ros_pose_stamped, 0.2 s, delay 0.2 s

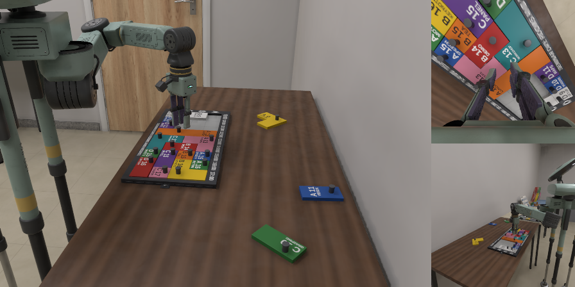R 513 97 77, 0 0 -100, -55 83 0, 28. Base. Camera 452 -954 517, 14 89 -44, 99 -15 1
pose: {position: {x: 0.5128, y: 0.0971, z: 0.0766}, orientation: {x: -0.289, y: 0.957, z: 0.001, w: 0.000}}
gripper: {position: 0.0278}
base: {forward: 0.0000, left: 0.0000, turn_left: 0.000}

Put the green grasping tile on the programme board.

pose: {position: {x: 0.5433, y: -0.0035, z: 0.0766}, orientation: {x: -0.147, y: 0.989, z: 0.000, w: -0.002}}
base: {forward: -0.0002, left: 0.0000, turn_left: 0.000}
